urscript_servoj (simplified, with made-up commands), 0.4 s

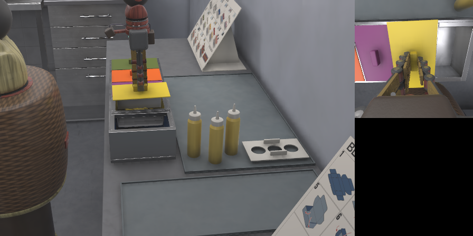R joints -12 -2 38 115 0 28 8, 423 88 171, 2 1 -100, 6 -100 -1, 15. Torso joints 355. Base. Camera 424 -1225 749, 8 88 -47, 100 -8 1
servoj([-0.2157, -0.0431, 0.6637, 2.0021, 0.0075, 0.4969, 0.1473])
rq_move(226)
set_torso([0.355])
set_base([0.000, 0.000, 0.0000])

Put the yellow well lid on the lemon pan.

servoj([-0.2152, -0.0239, 0.6905, 2.0063, 0.0068, 0.4526, 0.1474])
rq_move(238)
